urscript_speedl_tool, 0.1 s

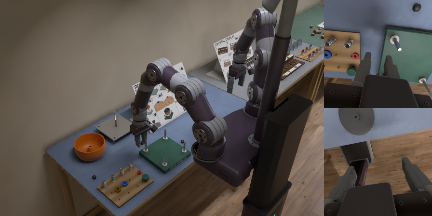R 397 913 1507, 0 100 -1, 70 1 72, 94. L -102 1088 1255, 1 100 0, 76 -1 65, 29. Base. Camera 1219, 0 57 82, 100 0 0

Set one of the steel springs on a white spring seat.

speedl(in_tool([0.000, -0.004, -0.001, 0.00, 0.00, 0.00]), a=5) # right
rq_move(0) # right
speedl(in_tool([-0.035, -0.215, 0.040, 0.00, 0.00, 0.00]), a=5) # left
rq_move(177) # left
set_base([0.000, 0.000, 0.00])
